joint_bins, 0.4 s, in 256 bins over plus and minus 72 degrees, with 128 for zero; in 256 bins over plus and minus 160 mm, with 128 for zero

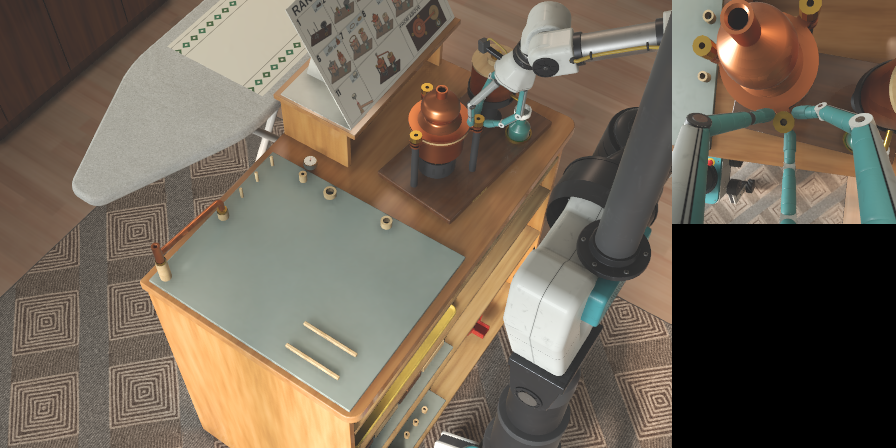R joints 97 102 -123 123 72 -48 141, 403 -502 185, 33 14 -93, -39 -88 -27, 24, tips 0 -19 199, 18 7 199, -10 14 198. Torso joints 529. Base. Camera -146 678 1615, 37 -45 -81, -81 -58 -4

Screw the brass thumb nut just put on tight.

128 128 128 128 127 128 129 45 128 126 128 130 129 128 124 129 128 128 128 128 128
